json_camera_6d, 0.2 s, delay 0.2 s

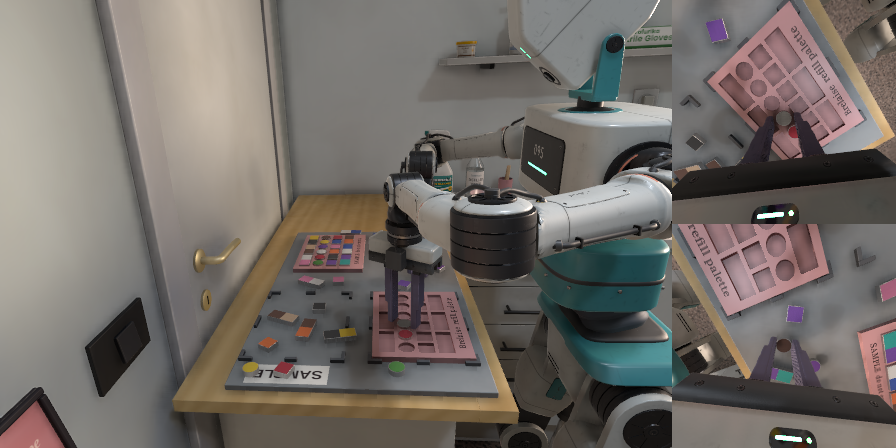R 201 111 1046, 5 94 34, -81 -16 56, 28. L 134 183 843, 5 94 35, 81 16 -56, 38. Base. Camera 509, -5 -94 -34
{"right": {"position": [0.201, 0.111, 1.046], "rotation": [-0.578, 0.306, -0.756, -0.814, -0.164, 0.557], "gripper": 0.028}, "left": {"position": [0.134, 0.183, 0.843], "rotation": [0.578, -0.310, 0.755, 0.814, 0.164, -0.557], "gripper": 0.038}, "base": [0.000, 0.000, 0.000]}

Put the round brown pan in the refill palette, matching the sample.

{"right": {"position": [0.179, 0.096, 1.000], "rotation": [-0.578, 0.307, -0.756, -0.815, -0.165, 0.556], "gripper": 0.023}, "left": {"position": [0.122, 0.172, 0.794], "rotation": [0.428, -0.330, 0.841, 0.903, 0.112, -0.416], "gripper": 0.038}, "base": [0.000, 0.000, 0.000]}
